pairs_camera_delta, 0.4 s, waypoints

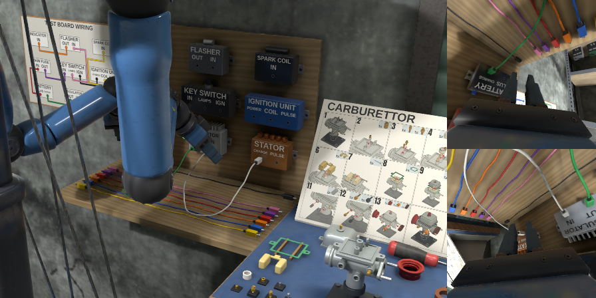R -26 17 1473, 54 59 61, -46 -40 79, 21. L -290 -42 1616, -8 49 87, -99 8 -13, 21. Base. Camera 677, 2 -93 -36

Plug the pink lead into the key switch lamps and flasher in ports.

R: position x=+46 y=+13 z=-18 rotation rx=-0.1 ry=+16.1 rz=+6.6 | L: position x=-12 y=+4 z=+10 rotation rx=+0.5 ry=-15.1 rz=-6.4 | base forward=+0 left=+0 turn_left=+0.0
